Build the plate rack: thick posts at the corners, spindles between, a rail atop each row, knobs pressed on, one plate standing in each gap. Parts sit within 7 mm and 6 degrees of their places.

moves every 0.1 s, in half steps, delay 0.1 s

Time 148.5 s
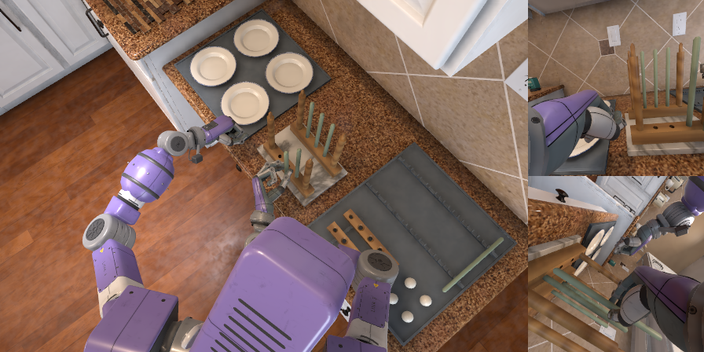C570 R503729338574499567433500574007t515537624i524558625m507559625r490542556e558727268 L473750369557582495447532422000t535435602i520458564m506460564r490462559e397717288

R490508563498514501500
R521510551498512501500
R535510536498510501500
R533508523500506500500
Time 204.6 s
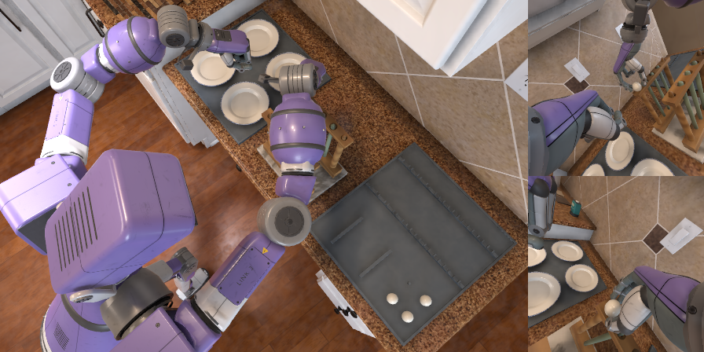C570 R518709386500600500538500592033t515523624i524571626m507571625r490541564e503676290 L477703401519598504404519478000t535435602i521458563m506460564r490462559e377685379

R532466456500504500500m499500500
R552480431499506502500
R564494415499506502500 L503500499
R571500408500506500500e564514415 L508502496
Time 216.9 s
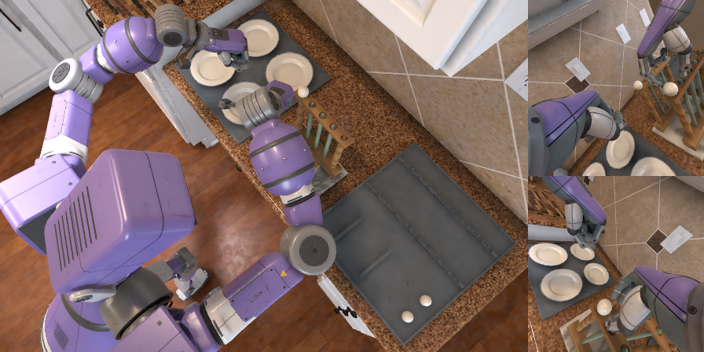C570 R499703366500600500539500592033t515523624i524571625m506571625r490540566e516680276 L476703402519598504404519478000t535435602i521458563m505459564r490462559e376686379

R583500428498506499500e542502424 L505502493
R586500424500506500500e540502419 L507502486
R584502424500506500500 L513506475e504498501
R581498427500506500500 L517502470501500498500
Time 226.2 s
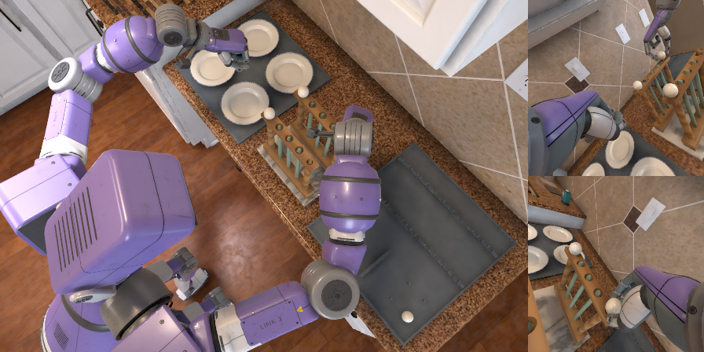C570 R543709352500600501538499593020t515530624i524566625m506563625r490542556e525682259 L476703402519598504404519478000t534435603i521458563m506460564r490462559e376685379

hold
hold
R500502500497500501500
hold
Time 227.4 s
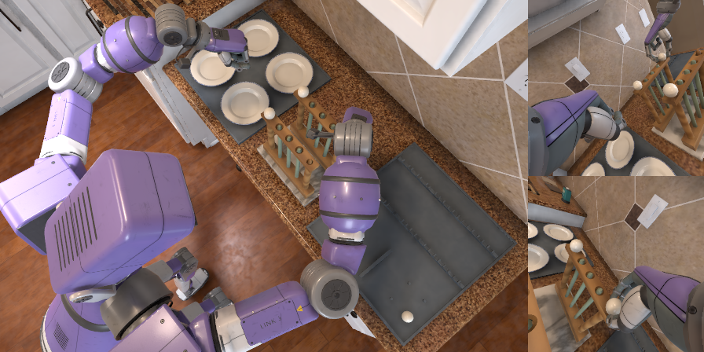C570 R543710352500600500538500593024t515527624i524568625m506565625r490542556e525683259 L476703402519598504404519478000t534435603i521458563m506460564r490462559e376685379

Rm500504500r500499503
Rt500497500r500499505
Rm500503500r500499505
R500498500r500499506
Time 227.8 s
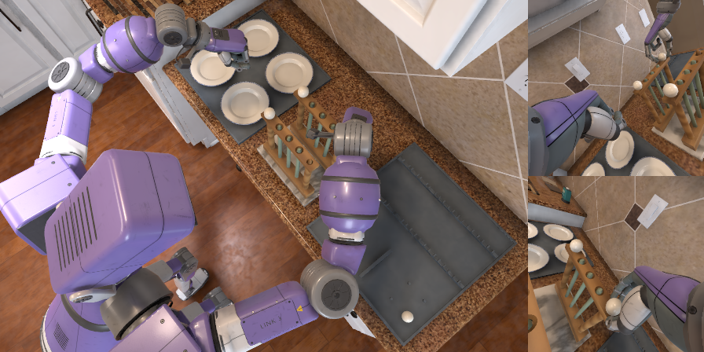C570 R543710352500600500538500593031t515524624i524571625m506570625r490541559e525683259 L476703402519598504404519478000t534435603i521458563m506460564r490462559e376685379

R500486500r500499505
R501472496r500500504
R513464481500502500500
R529466461500504500500
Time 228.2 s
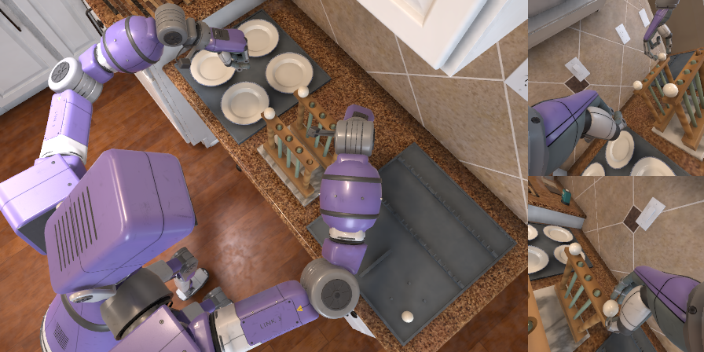C570 R544707351500600500538500592032t515523624i524571625m506571625r490540565e525682259 L476703402519598504404519478000t534435603i521458563m506460564r490462559e376685379

R545480438500506500500e517490447
R559496419500508500500t500497500i500502500m500502500e520498426 L503500499
R561512411500508500500 L512502489
R558524414500508500500 L526502480
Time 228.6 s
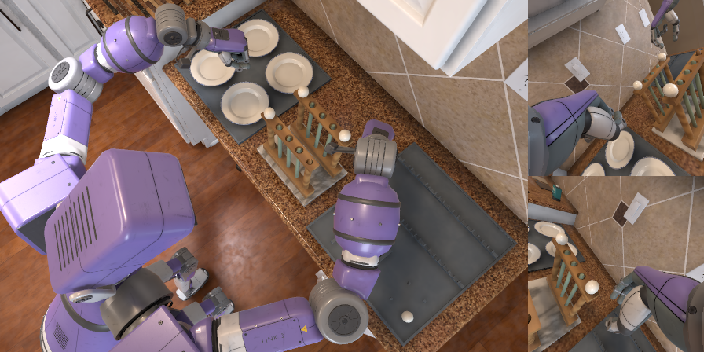C570 R554703337500600500543500590035t515522624i524572625m506572625r490540566e528680249 L476703401519598504404519478000t534435603i521458563m506460564r490462559e376685379

R555536416500508500500 L543502469
R551546416500508500500 L557504459501500498500
R548556417500508500500 L562504452
R548556419500508500500 L562504452
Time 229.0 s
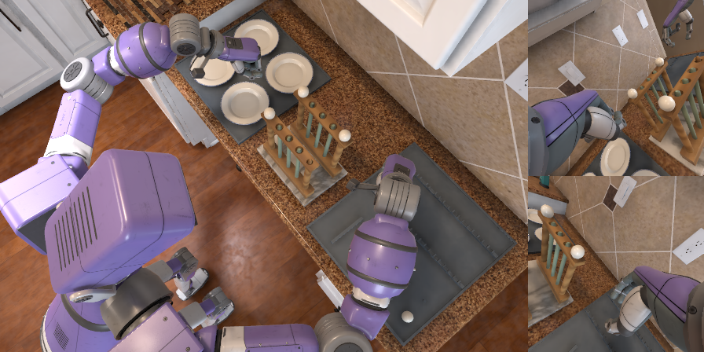C570 R565711319500600500548499588037t515521624i524573625m506573625r490540566e530685233 L486704394519598504404520478000t534435603i521458563m506460564r490462559e383686379

R548558419499508502500e493514436 L561504454501500498500e551500499
R547558421499508502500 L561506454e552498497
R545558421500508500500 L561504454501500498500
R545558421500508500500 L561504454
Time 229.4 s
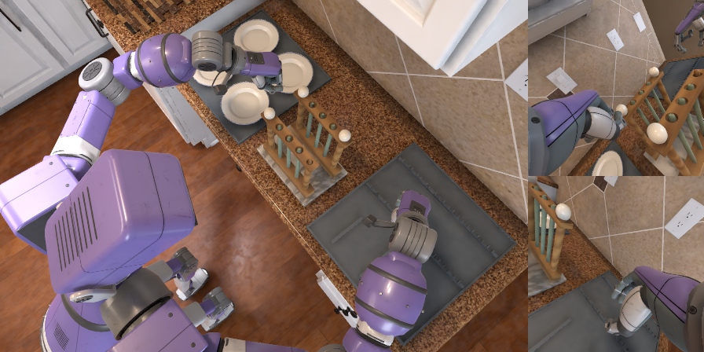C570 R575724302499600500553500585037t515521624i524573625m506573625r490540566e528689219 L499705384520598504405521479000t534435603i521458563m506460564r490462559e394687379

R548558419500508500500 L561506454501500498500
R546558419498508499500 L561506454
R542556417498508499500 L561504454501500498500
R534558417500508500500 L561504454
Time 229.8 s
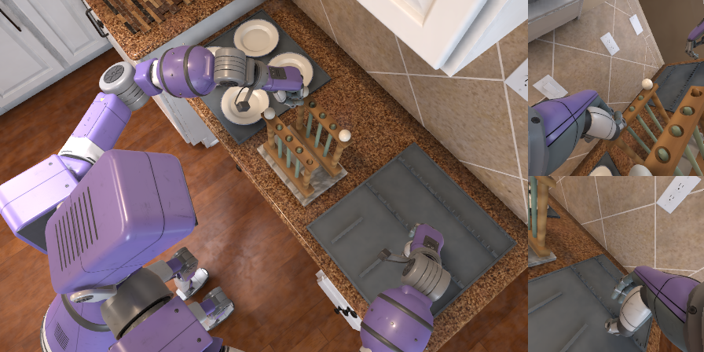C570 R585736285500600500558500582037t515521624i524573625m506573625r490540566e526692209 L512706374521598504405521479000t534435603i521458563m506460564r490462559e407688376

R524558415500508500500 L561504454501500498500
R515560410500508500500 L562504452e557494476
R507558409500506500500 L561504454501500496500
R501560407500508500500 L561506454
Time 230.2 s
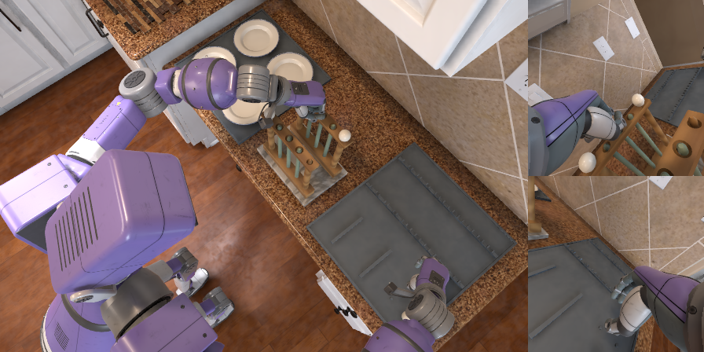C570 R590749267499600500562500578037t515521624i524573625m506573625r490540566e522693199 L525707364522597505405522479000t534435603i521458563m506460564r490462559e419687372

R499558408500508500500 L562506452
R498556410500508500500 L561504454
R499546425500506500500 L549504464501500498500
R499532449500504500500 L532502475
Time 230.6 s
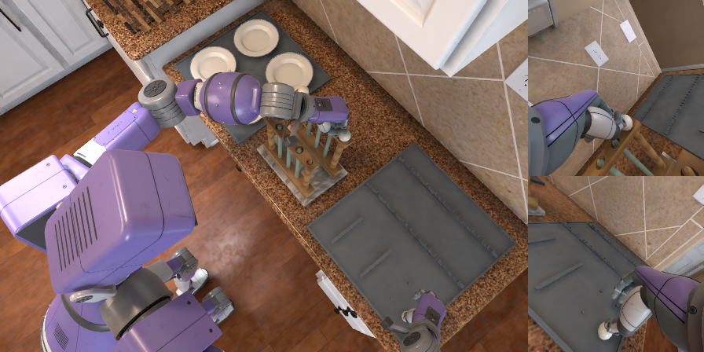C570 R589761247500600500567500575037t515521624i524573625m506573625r490540566e517692189 L538708355523597505405523479000t534435603i521458563m506460564r490462559e432687364

R499516474 L517500487
R501504492
hold
hold
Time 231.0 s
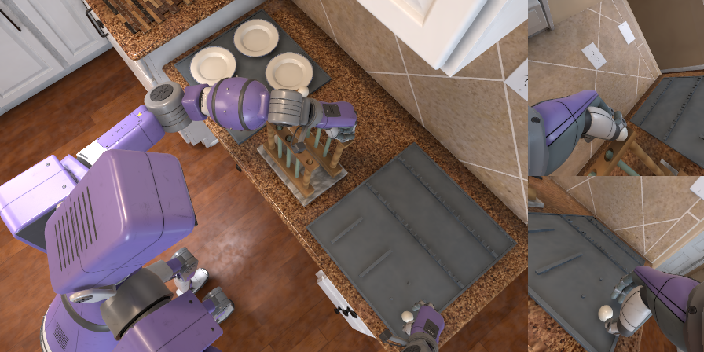C570 R589764242500600500567500574037t515521624i524573625m506573625r490540566e515691187 L541708352523597505405524479000t534435603i521458563m506460564r490462559e436687361

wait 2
R499506502 L500508500
R499514502 L501518498
R498522499 L501528498
R500524500 L501534498e495512502
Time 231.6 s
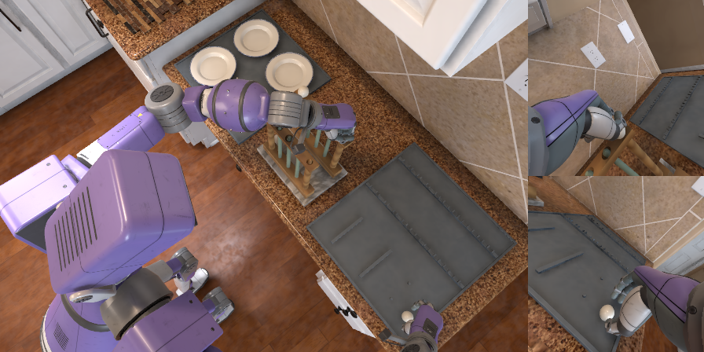C570 R589766243500600500567500574037t515521624i524573625m506573625r490540566e515692187 L541710352523597505405524479000t534435603i521458563m506460564r490462559e436688361

R499526502e502506507 L501540498
R499526502e502504507 L501538496
R502522501 L499544496
R501520503 L501550498
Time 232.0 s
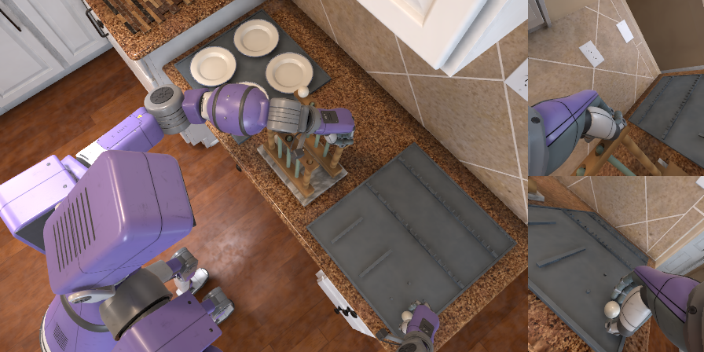C570 R589771243500600500567500574037t515521624i524573625m506573625r490540566e516694189 L542714351526596506406526479000t535435602i521458563m506459562r490462559e435690361

R504512501498500499500 L500550500m500501502
R504506501 L500550500
hold
Rt500502500i500497500m500498500 Lt499499499
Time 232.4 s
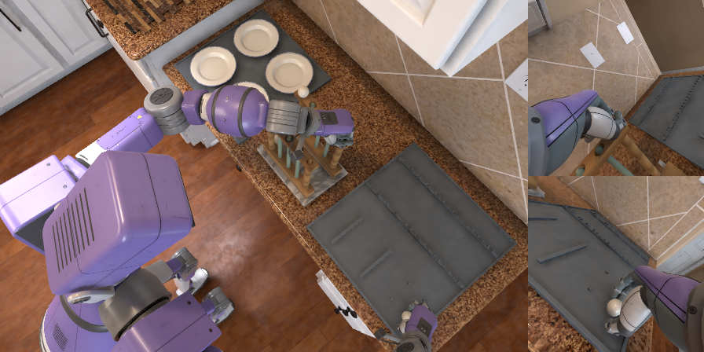C570 R589772243500600500567500574037t515521624i524573625m506573625r490540566e516695190 L542714351527596506406528479000t535435602i521458563m506459562r490462559e435691361

Rt500505500i500495500m500495500 Lm500501503
Lm500502504
Ri500495500m500495500
Rt500503500i500495500m500495500
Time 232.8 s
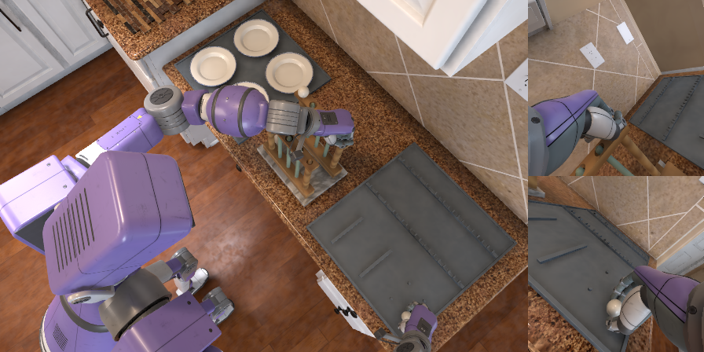C570 R589772242500600500567500574028t515525624i524568625m506568625r490540566e516695190 L542714351527596506406528479000t535435602i521458563m506460562r490462559e435691361

Ri500495500m500495500 Lm499501504
Rt500503500i499500500m500501500
Rt501500500i499498499m500499499
Rt501504499i499496499m500497499r500500499 Lm500501504
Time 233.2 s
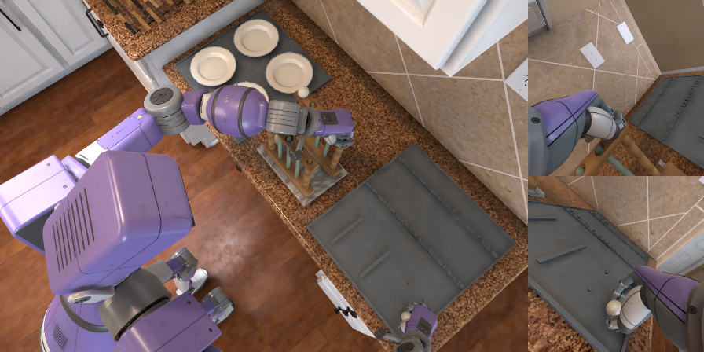C570 R589772243500600500567500574025t515526624i524566626m506567626r490540566e516695190 L542714351527596506406528479000t535435602i521458563m505460563r490462559e435691361

Rt501508498i499493498m500494498r500500497 Lt499499499
R504500501t501510497m500494498 L500548500
R504490501t500510498i499493498m500494498r500500497 L500532500m500501504
R503474503r500500497 L499512502m500501504
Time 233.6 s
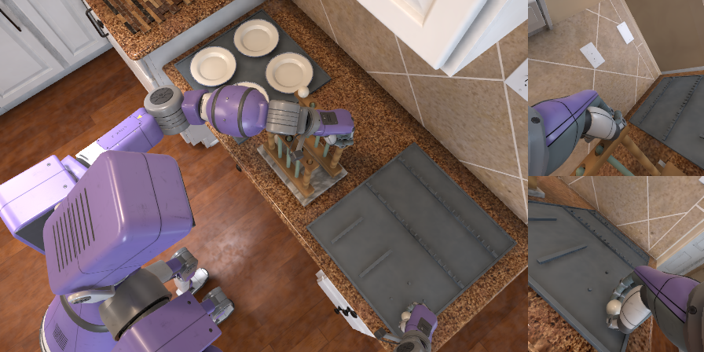C570 R589772243500600500567500574022t515528624i524565625m506565625r490540563e516695190 L542714351527596506406527479000t535435601i521458563m505460563r490462559e435691361

R503456516 L496482505
R504440531500498500500r500500497 L487454512t499499500
R501432556500494500500 L464448530m500499499
R501430575500492500500i500495499r500501497 L440468544t500500501m500499498
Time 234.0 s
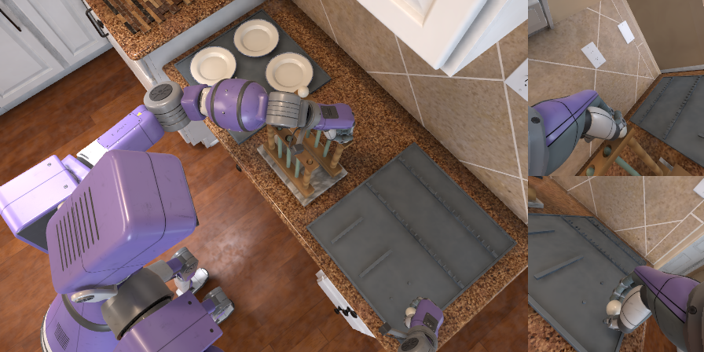C570 R590762247500600499567500574022t514527624i524564625m506565625r490541559e516692188 L540708353524597505405524479000t534435602i521458563m505461567r490462559e435688362

R503432588502492501500 L426488559499500502500m500499497e433494544
R503432588500494500500 L420496563
R501432587500494500500i499495499r500501499 L418496564499500504500t500499499
R495434585500492500500 L418498564
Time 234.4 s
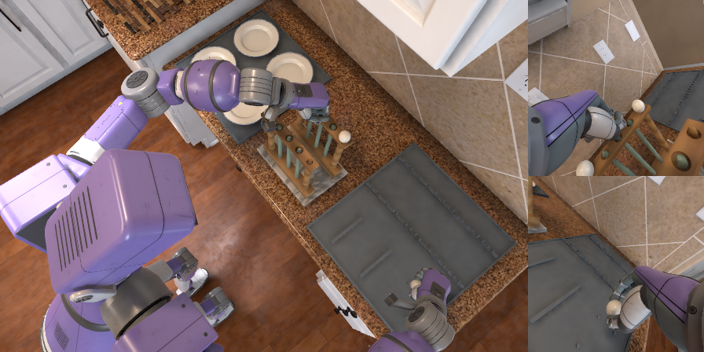C570 R590747265500600500563500578022t514527624i524564625m506565625r490542557e520692195 L524705365523597505405524479000t534435603i521458563m505460564r490462559e421686371

R486438582500492500500 L418498564
R471440581500492500500 L417498566499500502500
R453442579500492500500e513486528 L418498564499500504500e419494518
R440444574500494500500 L416498564
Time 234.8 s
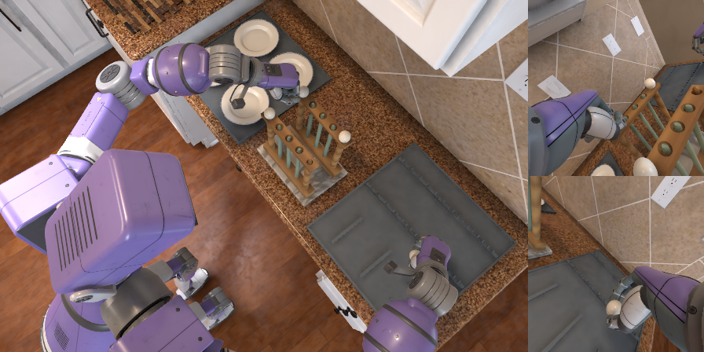C570 R586734283500600500558500581022t514527624i524564625m506565625r490542556e524691205 L506704379522598505405522478000t535435602i521458563m505460564r490462559e404688377

R435450570500494500500 L418498562
R435450570502492501500 L418498564499500504500
R433448574502492501500 L420496565
R432450571500492500500 L423498562
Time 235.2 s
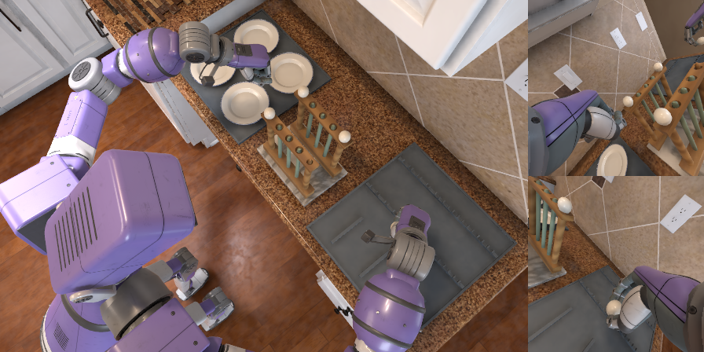C570 R572722298500600500554500584022t514527624i524564625m506565625r490542556e527689211 L488703392520598504404520478000t535435602i521458563m505460564r490462559e387687379

R432450571500492500500e511484546 L436498549
R433450570499492502500 L456498533499500502500
R432448571499492502500 L477500517
R433452570499492502500
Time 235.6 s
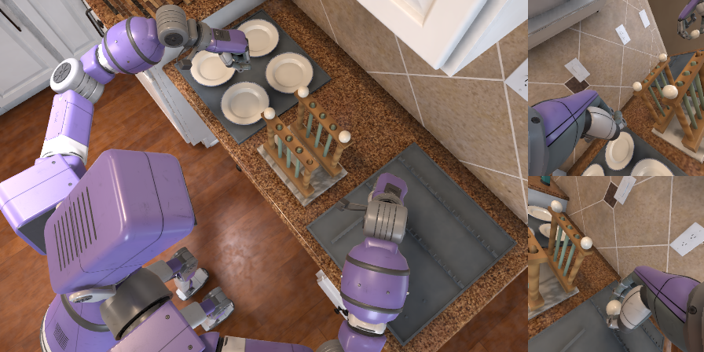C570 R557711313500600500549500587022t514527624i524564625m506565625r490542556e529686221 L476703401519598504404519478000t535435602i521458563m505460564r490462559e377686379

R430456566500494500500
R427466561500494500500
R425482550500492500500
R419492543502492501500e497492537
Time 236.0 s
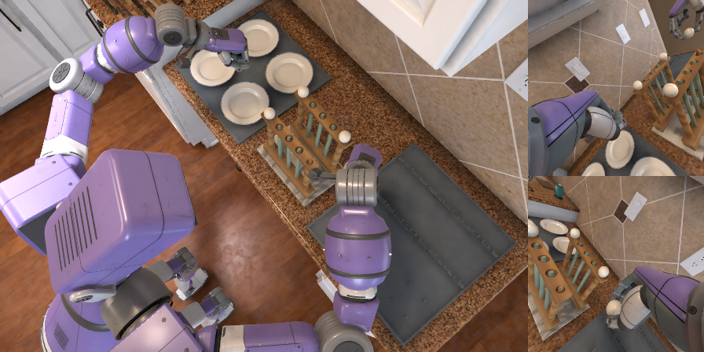C570 R542703327500600500545500590022t514527624i524564625m506565625r490542556e530683234 L476703402519598504404519478000t535435602i521458563m505460564r490462559e376686379

R417504536502492501500
R418508533500492500500
R434510525499494502500
R451506519499496502500
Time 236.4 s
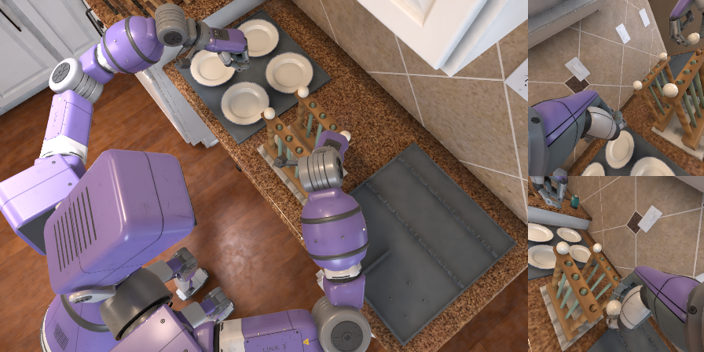C570 R525703334500600500539500592022t514527624i524564625m506565625r490542556e529683242 L476703402519598504404519478000t535435602i521458563m505460564r490462559e376686378

R475504510
R492502504t502510498m499496499r499501499
hold
hold
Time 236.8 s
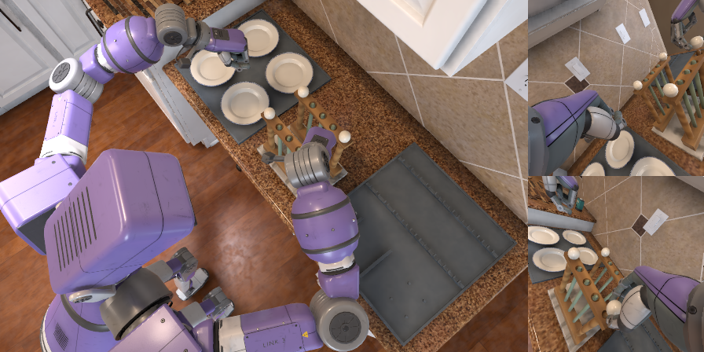C570 R521704336500600500538500592022t515527624i524565625m506565625r490543556e528683245 L476703402519598504404519478000t535435602i521458563m505460564r490462559e376686378

R500508500
R497516501
R497522501
R498524499
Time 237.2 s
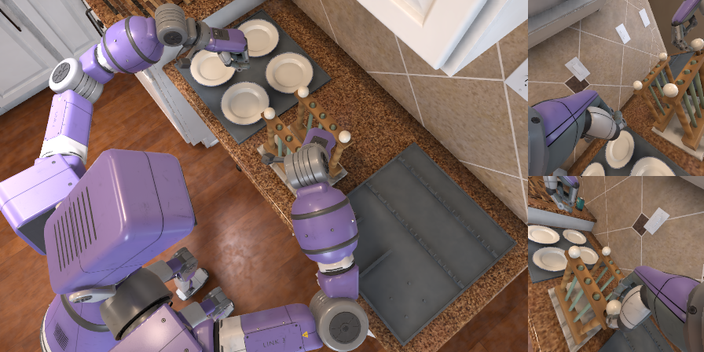C570 R520706336499600500538500592022t515528624i524565626m506565625r489543556e528684245 L476703402519598504404519478000t535435602i521458563m505460564r490462559e376686378

R500520500
R500514500t501511497i499493498m500495498
R500508500
hold
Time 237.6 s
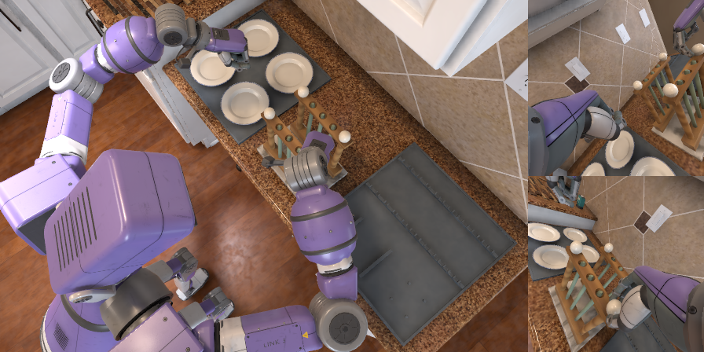C570 R520710336499600500538500592021t515528624i524565625m505564625r489543556e528686244 L476703402519598504404519478000t535435602i521458563m505460564r490462559e376686378

hold
Rt501508498i499495499m500497499
Rt500503500i500498500m500499500
Rt500499500i500501500m500501500
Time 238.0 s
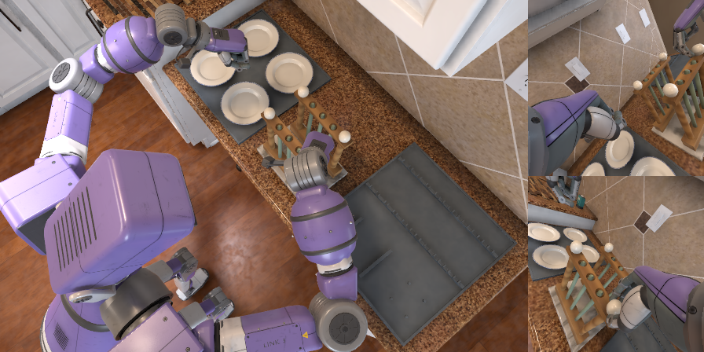C570 R520710336499600500538500592021t515528624i524565626m505564625r489543556e528686244 L476703402519598504404519478000t535435602i521458563m505460564r490462559e376686378

Rt500499500i500501500m500501500
Rt500498500i500502500m500502500
Rt500498500i500503500m500503500
Rt500497500i500504500m500504500
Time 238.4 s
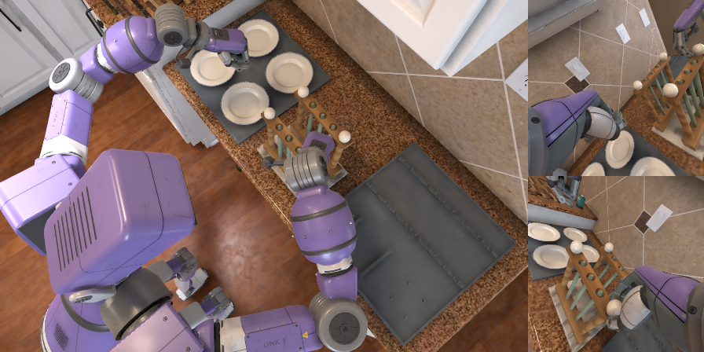C570 R520710336499600500538500592025t514526624i524566626m505566625r489543556e528686244 L476703402519598504404519478000t535435602i521458563m505460564r490462559e376686378

Ri500504500m500504500r500499503
Rr501498506
Rt501499500m501502500r501497507
R500498500i499500500r501498506
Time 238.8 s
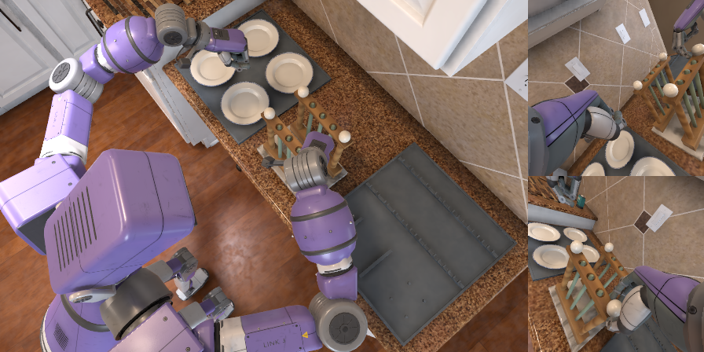C570 R520710336499600500538500592032t514523624i524571626m506570625r490542560e528686244 L476703402519598504404519478000t535435602i521458563m505460564r490462559e376686378

R500486500r500499504
R503472499r500500503
R520466490503498499500
R539466480
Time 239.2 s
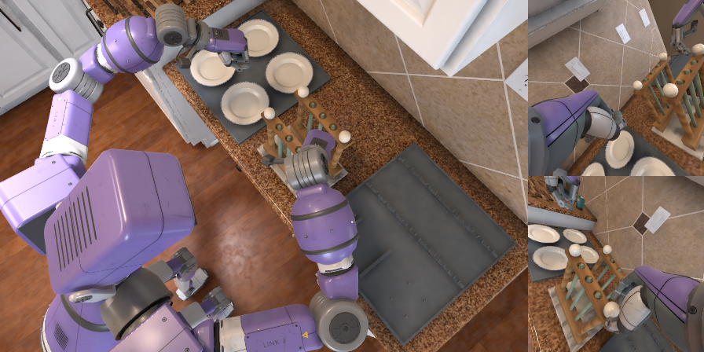C570 R521706336499600500538500592033t515523624i523571626m506571625r490540565e528685245 L476703402519598504404519478000t535435602i521458563m505460564r490462559e376686378

R565478468504496499500e507488456
R583492457505494498500 L503500497
R590502449505492498500 L512502483
R586508443505492498500 L523502464
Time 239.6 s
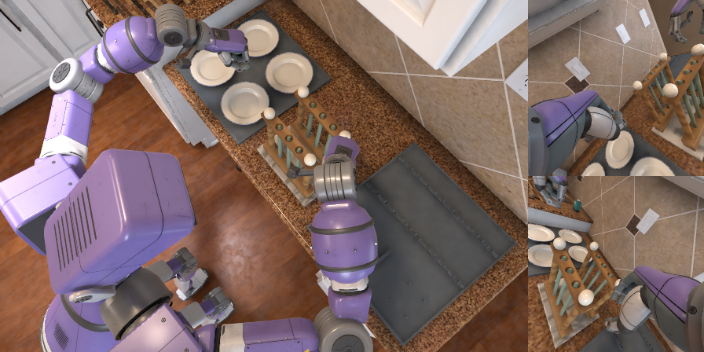C570 R535702329501600503535497594033t515523624i523571626m506571625r490540566e530683236 L476703401519598504404519478000t535435602i521458563m505460564r490462559e376686378

R570514436507494498500 L538504439501500498500e520500503
R557520423507494498500 L552506419e533500503
R542526413505492498500 L557506410501500498500
R533530408505492498500 L557506410
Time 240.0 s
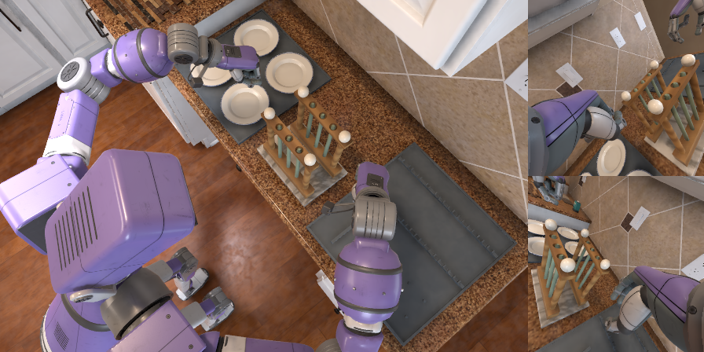C570 R549706314502600508530492595033t515523624i523571626m506571625r490540566e529686221 L485704387520598504404520478000t535435602i521458563m505460564r490462559e381686379

R530536404504494499500 L557508410501500498500
R528536402504494499500 L560508409
R525534405507492498500 L557506412501500498500
R525536405507492498500 L557506412e572504489
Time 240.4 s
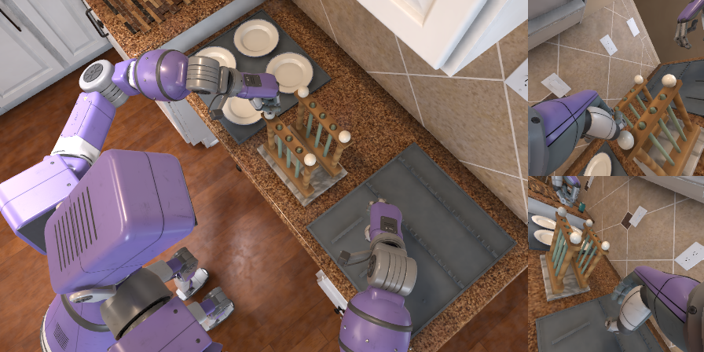C570 R556713294503599512524488596033t515523624i523571626m506571625r490540566e524687201 L498706368521598505405521478000t535435602i521458563m505460564r490462559e393688379

R527536406504494499500 L557506412501500498500e573502486
R527534406504494499500 L557508410e578504479
R523526423504494499500 L557506410501500496500e580504473
R518520445503496499500 L557508412e579504469
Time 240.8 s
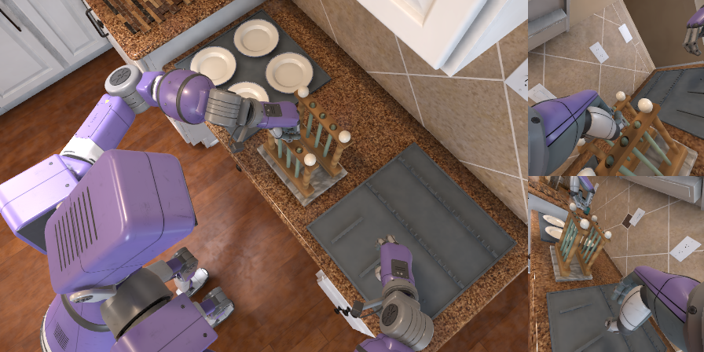C570 R561720274503599517520483597033t515523624i523571626m506571625r490540566e515682185 L510707350522597505405523478000t535435602i521458563m505460564r490462559e409689375

R507510475 L546506431
L532504452
L515502476
hold
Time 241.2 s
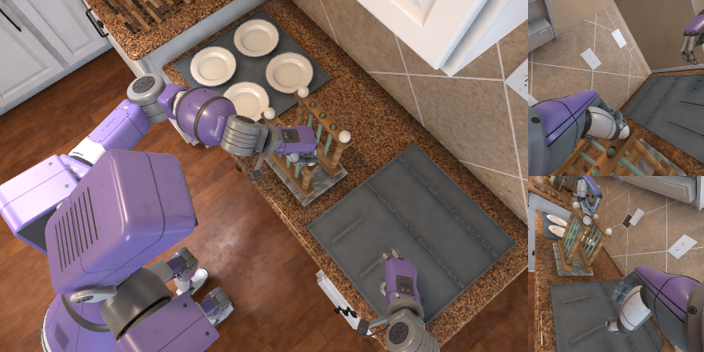C570 R563722269503598517518482597033t515523624i523571626m506571625r490540566e512679181 L518708336523597506405523478000t535435602i521458563m505460564r490462559e423690369

R500500500
hold
L500502500
L500506500
L500512500499502497500
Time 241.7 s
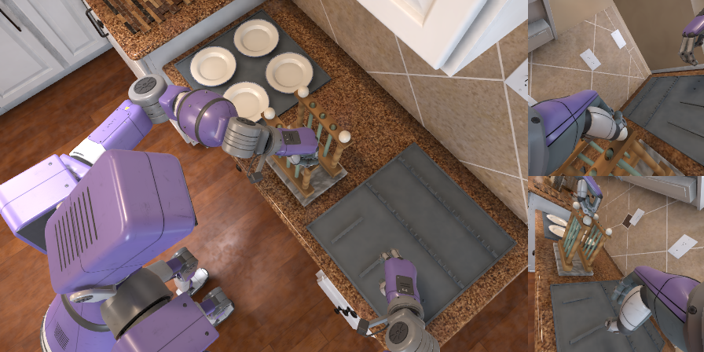C570 R563722269503598517518483597033t515523624i523571626m506571625r490540566e512679181 L519708336523597506405524478000t535435602i521458563m505460564r490462559e424690369

L500522500
L500530500
L503534499
L503534499
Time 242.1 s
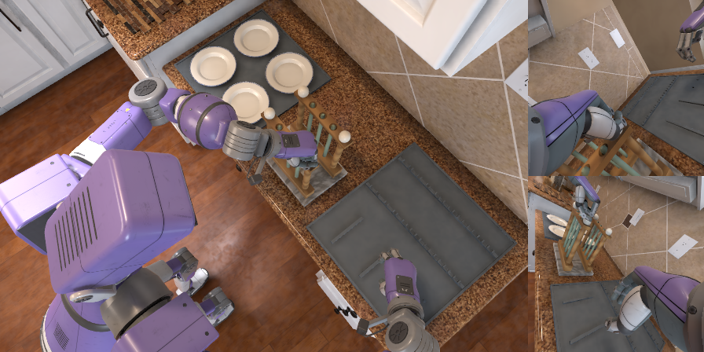C570 R562722269503598517518483597033t515523624i523571626m506571625r490540566e512679181 L519713336524597505405525479000t535435602i521458563m505460564r490462559e423693369

L501538498
L501548498t499500500
L500550500
L500546500
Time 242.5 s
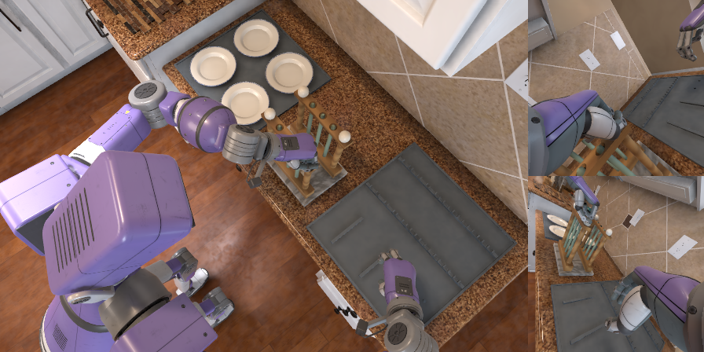C570 R562722269503598517518482597033t515523624i523571626m506571625r490540566e512679181 L519714335528596506406528479000t535435602i521458563m505459562r490462559e422695368

L499528502m501501502
L499506504e504488501
L496476511m500501502e500472506
L488448523m500501502
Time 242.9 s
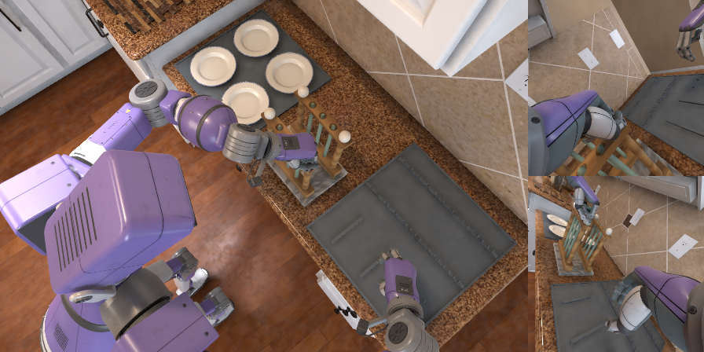C570 R562722269503598517518483597033t515523624i523571626m506571625r490540566e512680181 L519714336525597505405525479000t535435602i521458563m506460564r490462559e423694369

L469446546499500502500m500500501
R498500499 L451468572m500500499
L443488590499500502500
L439496595499500502500
